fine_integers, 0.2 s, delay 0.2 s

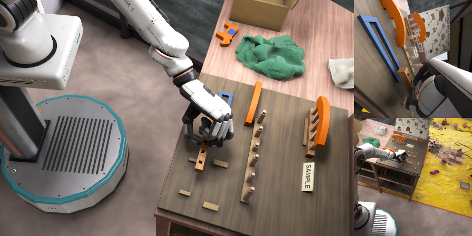R 650 -315 63, -5 -62 -78, 98 -20 10, 5, tips 24 46 154, 26 83 157, 9 62 92, -14 58 82, -30 58 74. Base. Camera 554 -720 838, 1 54 -84, 100 6 5
64976,-31540,6253,20226,16000,-6158,508,2445,4594,15442,2583,8261,15670,925,6203,9228,-1395,5800,8225,-3022,5791,7438,0,0,0

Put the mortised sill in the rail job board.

68654,-22521,5981,20228,16023,-6169,0,2515,5068,15294,2648,7871,15464,925,6405,8963,-1432,5945,7988,-3022,5886,7236,0,19,-1
